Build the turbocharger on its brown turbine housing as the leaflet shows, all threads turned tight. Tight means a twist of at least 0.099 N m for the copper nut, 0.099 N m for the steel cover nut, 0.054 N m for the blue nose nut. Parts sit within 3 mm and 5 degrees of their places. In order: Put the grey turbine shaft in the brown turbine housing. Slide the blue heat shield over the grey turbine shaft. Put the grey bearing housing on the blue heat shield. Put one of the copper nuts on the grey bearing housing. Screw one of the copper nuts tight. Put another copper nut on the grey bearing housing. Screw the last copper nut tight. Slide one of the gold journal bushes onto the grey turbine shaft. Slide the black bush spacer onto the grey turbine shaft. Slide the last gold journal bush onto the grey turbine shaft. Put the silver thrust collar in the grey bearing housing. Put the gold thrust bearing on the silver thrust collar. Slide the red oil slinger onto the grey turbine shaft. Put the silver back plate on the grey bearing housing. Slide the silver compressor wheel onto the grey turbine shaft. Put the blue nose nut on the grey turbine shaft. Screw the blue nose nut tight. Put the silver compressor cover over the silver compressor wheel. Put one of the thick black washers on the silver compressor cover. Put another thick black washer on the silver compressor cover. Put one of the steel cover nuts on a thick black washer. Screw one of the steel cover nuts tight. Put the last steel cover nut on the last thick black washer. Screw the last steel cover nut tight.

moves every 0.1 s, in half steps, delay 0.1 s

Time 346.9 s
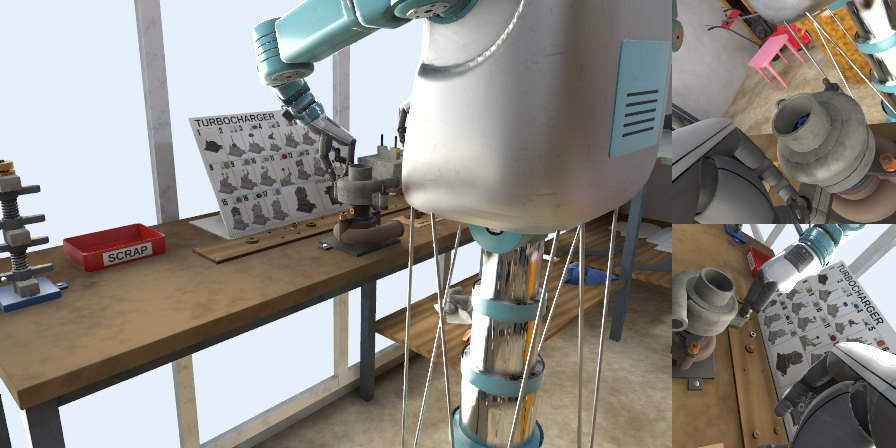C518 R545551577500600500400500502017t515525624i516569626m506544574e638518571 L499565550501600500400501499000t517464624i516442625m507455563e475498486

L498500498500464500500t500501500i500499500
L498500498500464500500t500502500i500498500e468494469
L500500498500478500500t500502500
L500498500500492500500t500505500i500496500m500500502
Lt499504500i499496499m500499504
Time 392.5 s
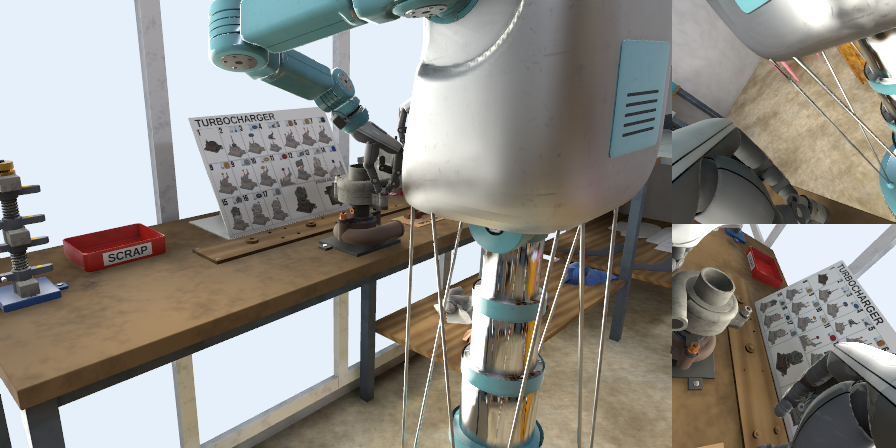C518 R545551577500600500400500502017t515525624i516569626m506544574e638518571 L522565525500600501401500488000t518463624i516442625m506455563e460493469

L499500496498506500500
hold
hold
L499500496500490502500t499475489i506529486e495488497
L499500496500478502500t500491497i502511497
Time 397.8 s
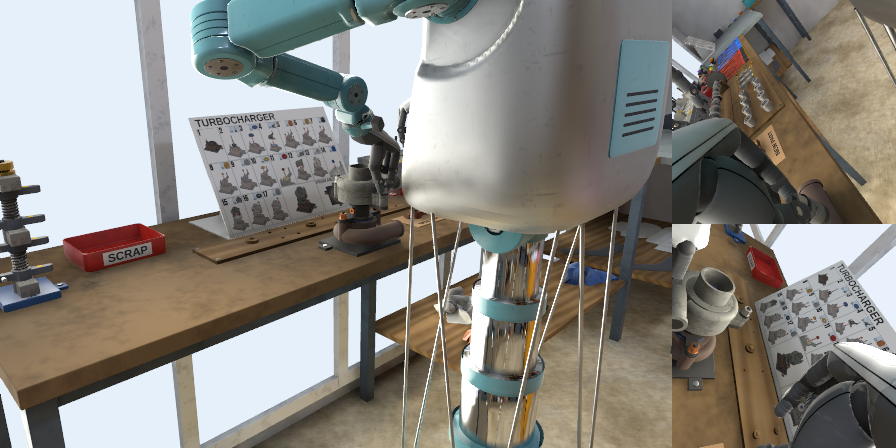C518 R544551577500600500400500502017t515525624i516569626m506544574e638518571 L521565524500600500430500429000t519463623i516441625m506455563e455494460

hold
L503496497500492500500
L502496498500484500500t497469484i507536479
L502496498498494500500
L502496498498510500500
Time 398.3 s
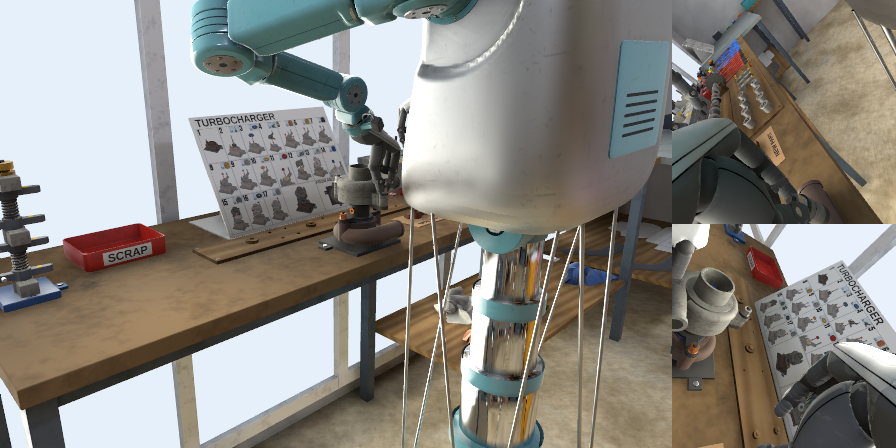C518 R544551577500600500400500502017t515525624i516569626m506544574e638519571 L521565524500600501431500427000t518463623i516441625m506455563e455494459

L502496498500518500500
L500496498500520500500
hold
hold
hold
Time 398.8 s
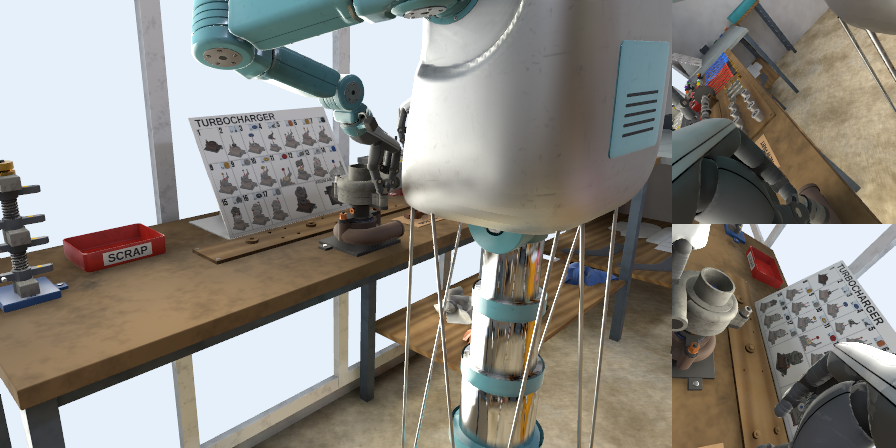C518 R545551577500600500400500502017t515525624i516569626m506544574e638519571 L522565524500600500424500435000t517463623i516441625m506455563e455491462

L503498497500486500500t498483494i504520492
L503500497500470500500t500501500i500501500
L501500496500464500500i499499500
L501500496498466500500t501501500i498498500
L500502498500478502500t501501499i499498499
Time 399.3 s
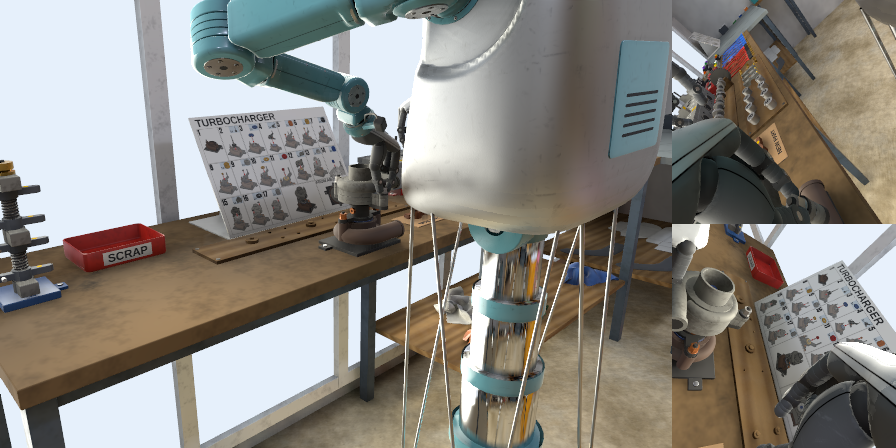C518 R544551577500600500400500502017t515525624i516569626m506544574e638519571 L522565524500600500436500423003t516465624i517440626m506455563e455496459

L500502500500490502500t500503499i499498499
L500500502500498500500t500504500i499497500
Li499497500
Lt500503501i500499500m500501504
Lt499502501m500500505
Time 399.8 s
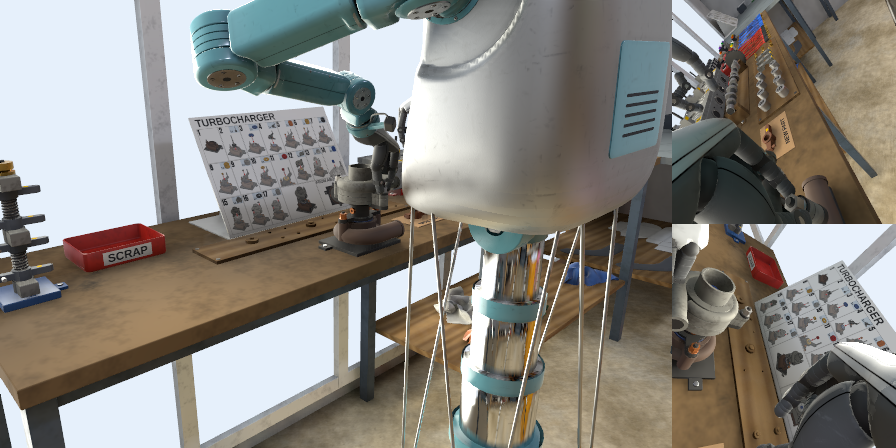C518 R545551577500600500400500502017t515525624i516569626m506544574e638519571 L522565524500600500444500417008t517468623i515436625m506455563e456499457

Lm500501504
L500500498500498500500t499501500m500502505
L500500498500496498500t499498500i500502500m500501508
L500500498500496498500t499496500i500504500
L500500500500498500500i500504500
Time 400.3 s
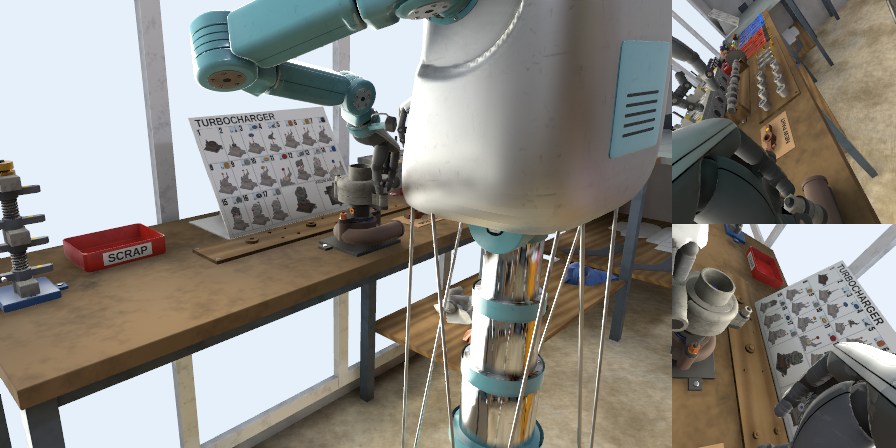C518 R545551577500600500400500502017t515525624i516569626m506544574e638519571 L522565524500600500445500417009t516470624i516436625m507457570e456499457

Lt499496500i500505500
Lt499496500i500505500
Lt500496500i499500500
Lt501500500i500502499
Lt502487495i503516494m500500498
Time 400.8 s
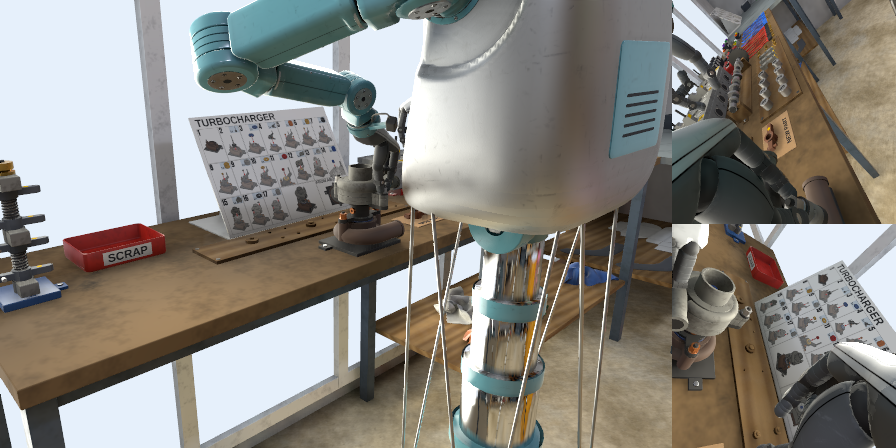C518 R545551577500600500400500502017t515525624i516569626m506544574e638519571 L522565524500600500446500416002t515465625i515439626m507456575e456499457

Lt503474488i505529487m500500497
Lt505466482i508537480m500500497
L500500498500502500500t504467482m500500497
L500500498500512500500m500500497
L500500498500524500500m500500497
L500500498500530500500m500500497e495460522
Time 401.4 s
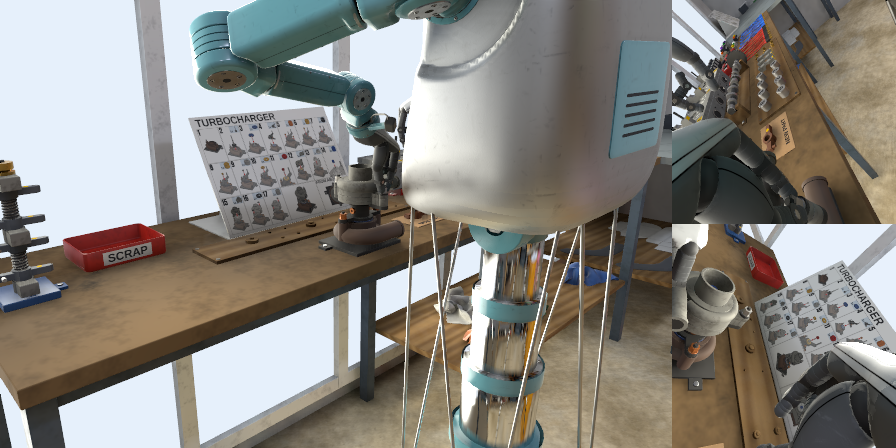C518 R545551577500600500400500502017t515525624i516569626m506544574e638519571 L522565524500600500443500418000t515462623i516441625m507456570e456499457

L500500498498532500500
L500500498498532500500t503468483m500500497
L500500498500530500500
L501500496500530500500i508536479m500500497
L501500496498528500500
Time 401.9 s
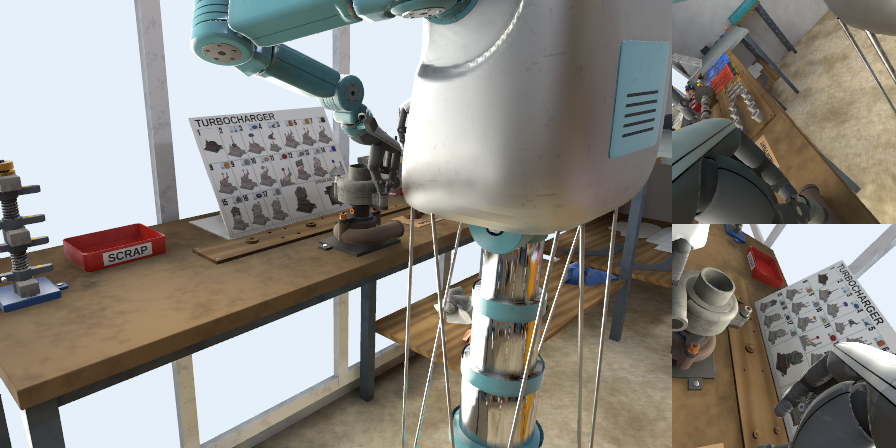C518 R545551577500600500400500502017t515525624i516569626m506544574e638519571 L522565524500600501422501437000t519462623i516441625m507456566e455489463

L503500497498520502500t499469484m500500497
hold
L503500495500502500500
hold
Lt497468483m500499500
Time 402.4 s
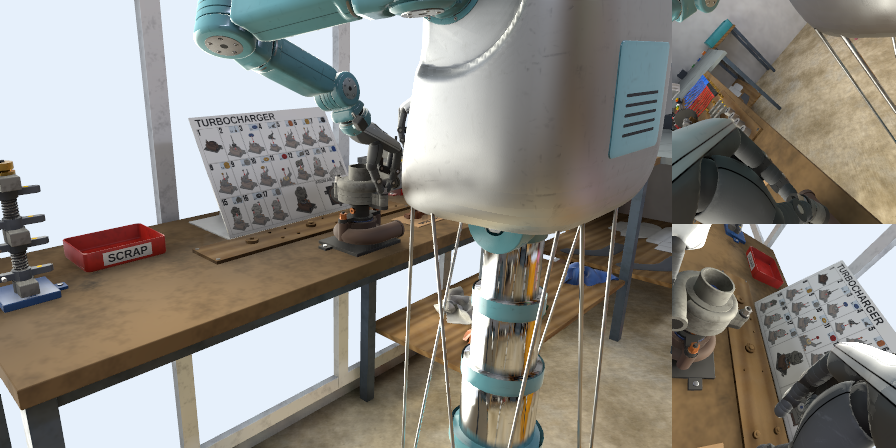C518 R545551577500600500400500502017t515525624i516569626m506544574e638519571 L522565525500600501415500448000t521462623i516441625m507456563e456487465

L501500494498498500500
L501498494498490500500
L503496495498484500500t496469484
L501496494498498500500e501488504
L501496494500516500500e504486511
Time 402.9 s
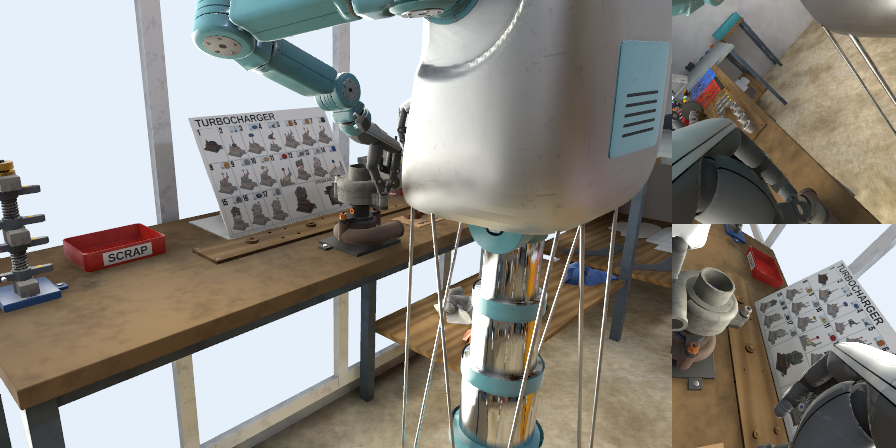C518 R545551577500600500400500502017t515525624i516569626m506544574e638519571 L522565524500600500418500442000t520462623i516441625m507455563e456487465

L503498497500516502500
hold
Lt496469484i508537479
hold
hold
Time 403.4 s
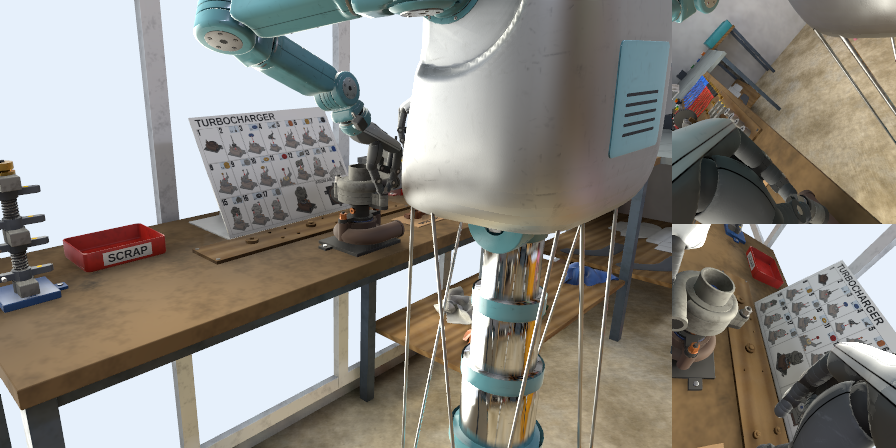C518 R545551577500600500400500502017t515525624i516569626m506544574e638518571 L522565524500600500414500449000t519462623i516441625m507455563e456486466

L501496496500492500500
L501496496500484500500
L501496496498494500500t495469484i507537478
L503496497498510500500
L503496497500520500500
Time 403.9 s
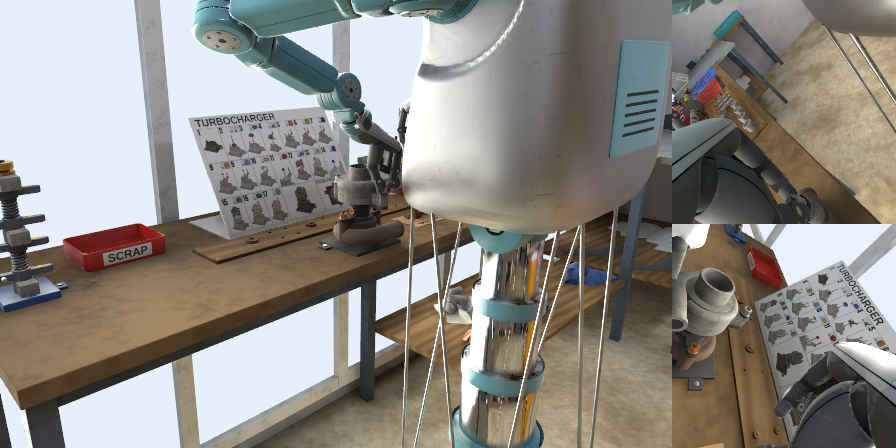C518 R545551577500600500400500502017t515525624i516569626m506544574e638518571 L522565524500600500418500443000t518462623i516441625m507455563e456485466

L501496496500520500500
L501496496500514500500
hold
hold
hold
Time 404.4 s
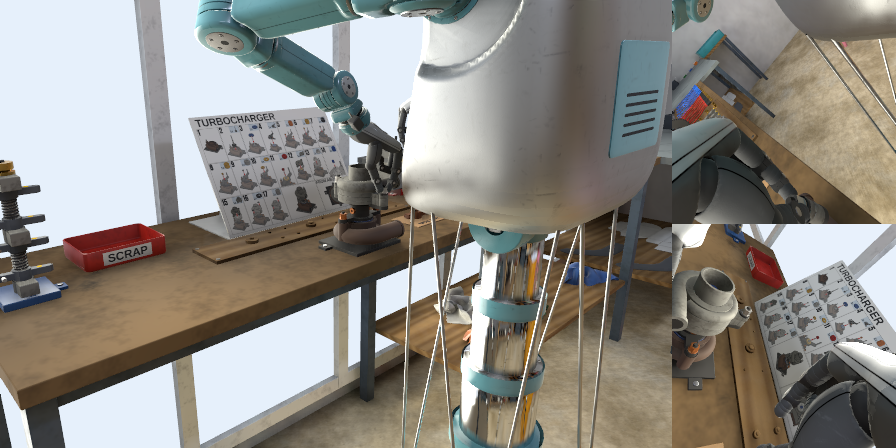C518 R545551577500600500400500502017t515525624i516569626m506544574e638518571 L522565524500600501411500454000t518462623i516441625m507455563e457486467

L501498496498512500500
L501496496498520500500
L501496496500516500500t495469484e503498507
L501496496500508500500
hold
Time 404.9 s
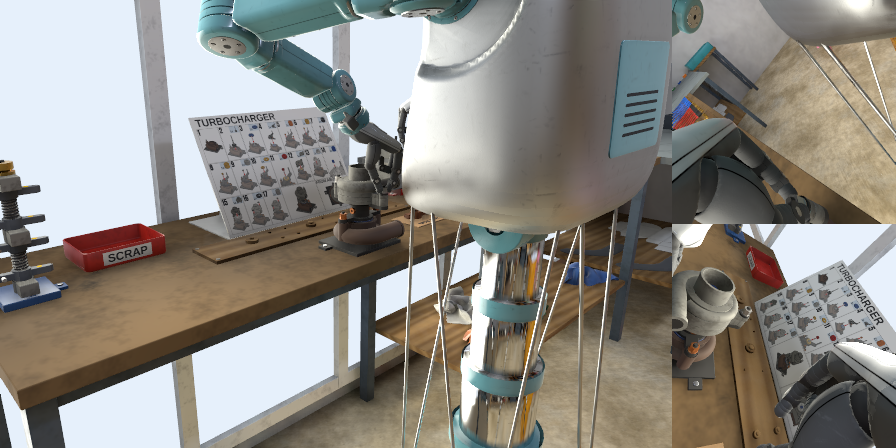C518 R545551577500600500400500502017t515525624i516569626m506544574e638519571 L522565524501600501408501462000t518462623i516441625m507455563e457487467

hold
L501496496498510502500
L501496496498518502500
L501496496500516500500
Lt494469484i507538477
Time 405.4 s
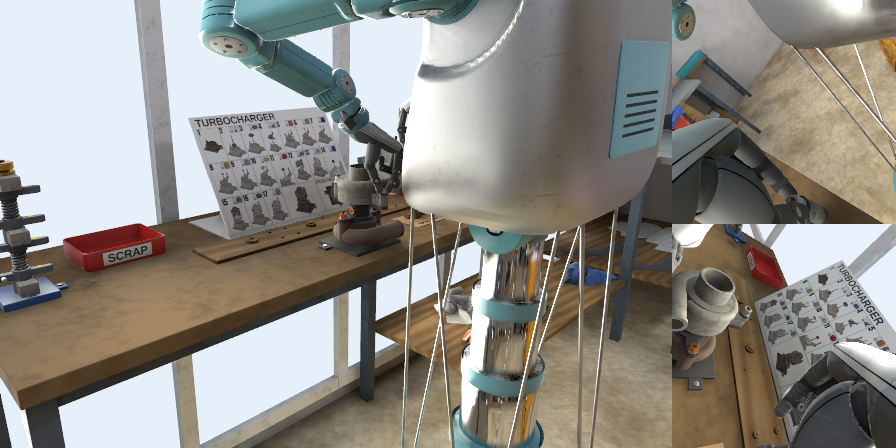C518 R545551577500600500400500502017t515525624i516569626m506544574e638519571 L522565524500600500405500469000t518462623i516441625m507455563e458488468

hold
hold
L501500496498486502500t496483493i504521491
L501502496500470502500t501500500i500500501
L501500496500464500500t500501500i499499500
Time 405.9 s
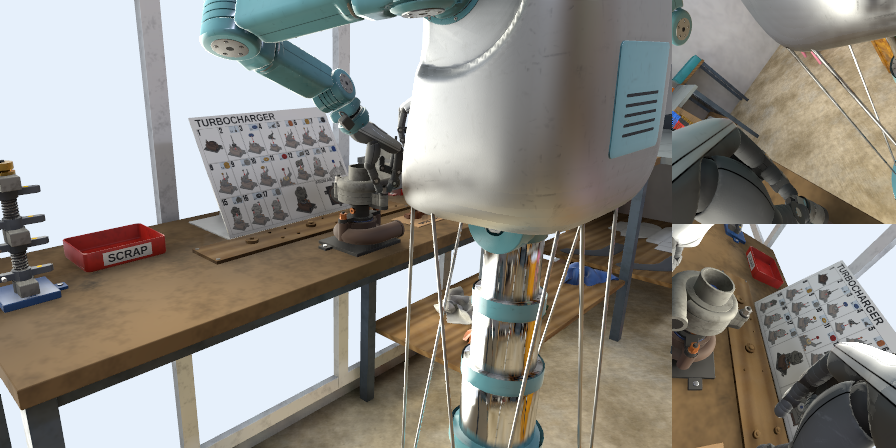C518 R545551577500600500400500502017t515525624i516569626m506544574e638519571 L522565524500600500407500463000t517463624i517441626m507455563e457486468

L501500496500466500500t500501500i498499500
L500500498500478500500t500502500i499499499
Lt501502500i500498499
Lt500505500i500496499m500502503
Lt499505500m500501503
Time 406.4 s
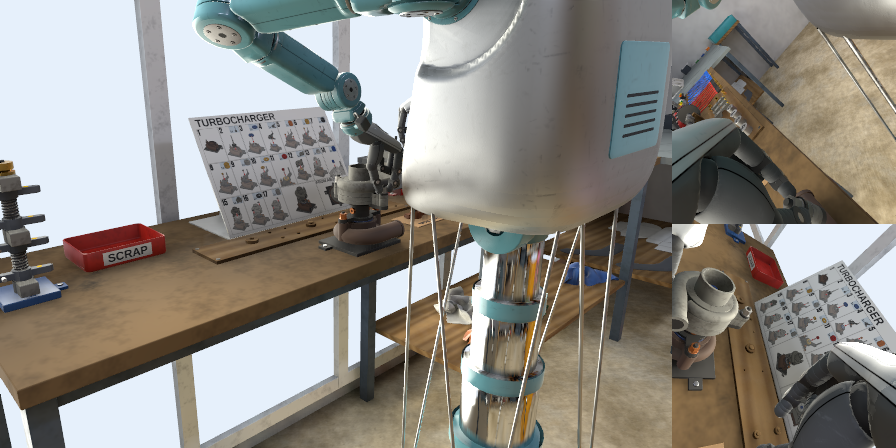C518 R545551577500600500400500502017t515525624i516569626m506544574e638519571 L522565524500600500416500446004t517466624i515438626m507455563e456484467

Lt498504500i499499500m500501507
Lm499499505
Li500501500m499500504
L500500500500494500500t499500501m500500502e502494502
L500500502498490500500m500500502e500492502
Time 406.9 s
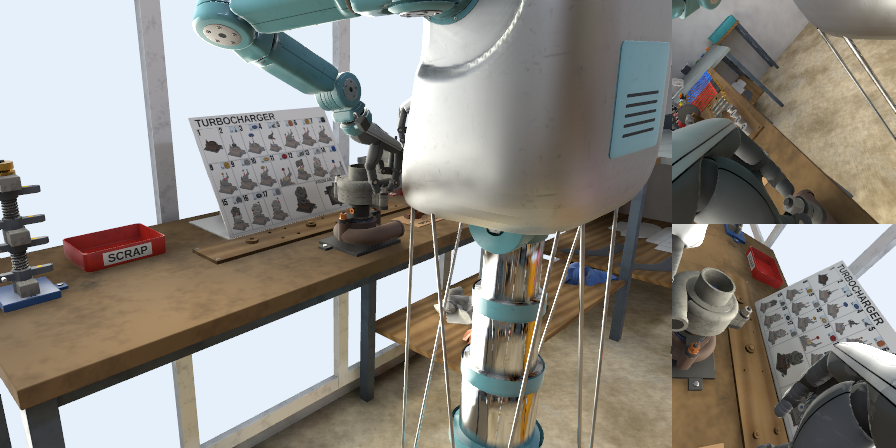C518 R545551577500600500400500502017t515525624i516569626m506544574e638519571 L522565524500600500416500446010t516470624i515435625m506456570e456484467

L500500502498488500500m500500502
L500500500500488500500m500500502
L500500500500492500500m500500502
L500500500500496500500m500500502
hold
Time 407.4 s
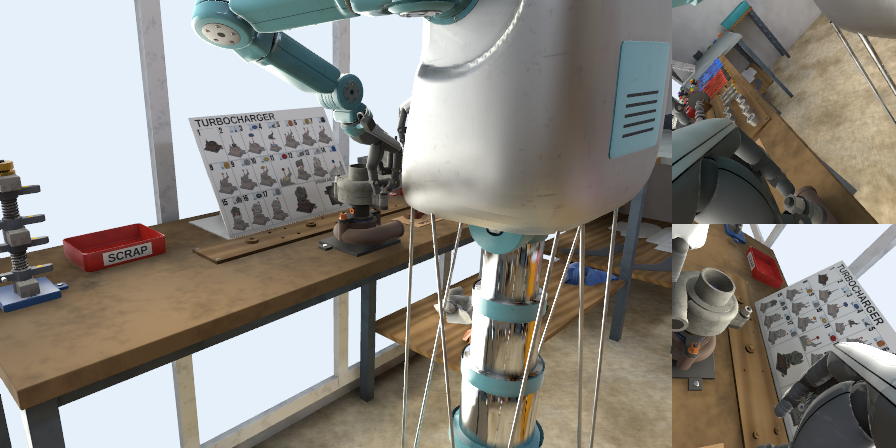C518 R545551577500600500400500502017t515525624i516569626m506544574e638519571 L522565524500600499422500438009t515470625i515435625m506456573e456484466

Lt500496500i500502500
Lt500494500i500504500
Lt500494500i500504500
Lt500494500i500505500
Lt500495500i501505500
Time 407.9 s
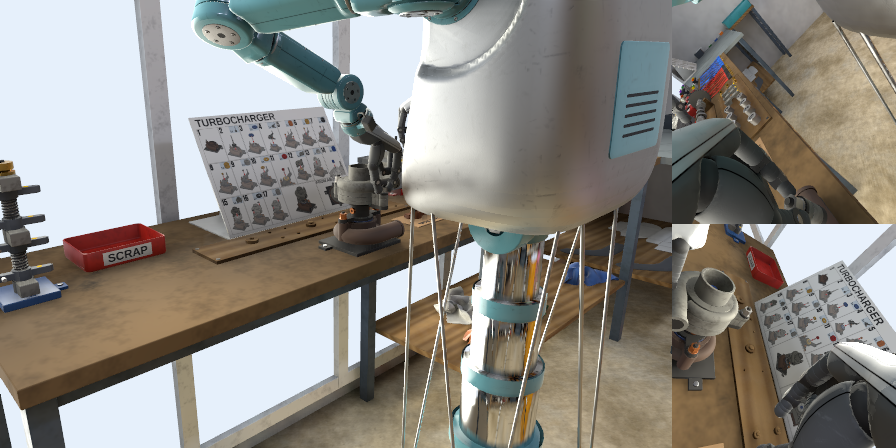C518 R545551577500600500400500502017t515525624i516569626m506544574e638519571 L522565524500600500422500438003t515465625i515438625m506456574e456484466

Lt500493498i501506498
Lt502479491i503520492m500500498
Lt504467483i506531484m500500497
L500500500500502500500t505464480i507534481m500500497
L500500500500514500500i508535480m500500497
L500500500500524500500t505465481m500500497
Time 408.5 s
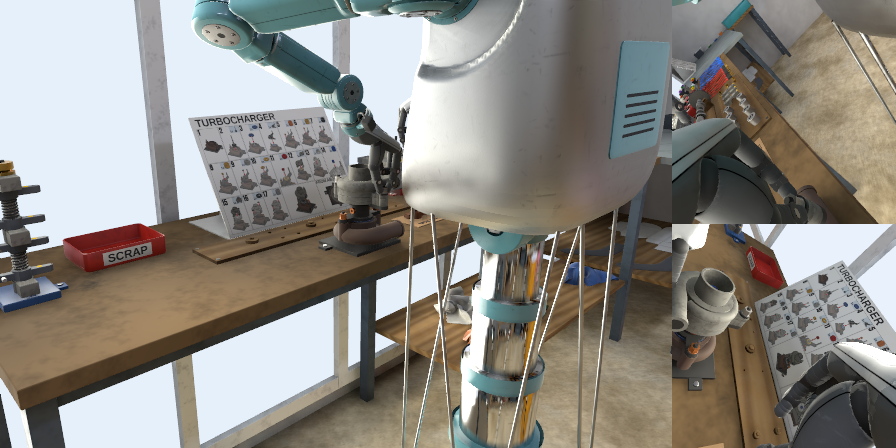C518 R545551577500600500400500502017t515525624i516569626m506544574e638519571 L522565524500600500422500438000t515461624i516440625m506456571e456484466

L500500500500528500500m500500497
L502500500500530500500m500500497
L502500498500532500500
L502500498500532500500t502465481m500500497e507516508
L502500498500532500500
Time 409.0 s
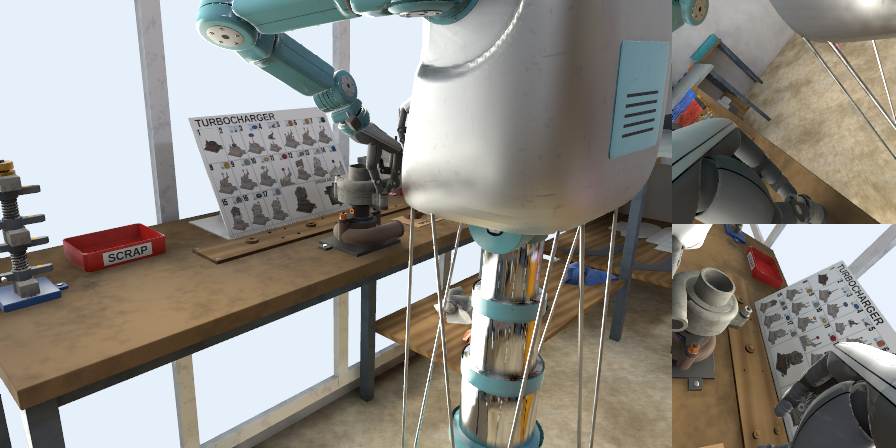C518 R544551577500600500400500502017t515525624i516569626m506544574e638519571 L522565524500600500409500459000t518461624i516441625m507456567e457484469

L503500497500530500500t500465481m500500497
L503498497500518500500
L503498495498508500500
Lt497465481m500499499
hold
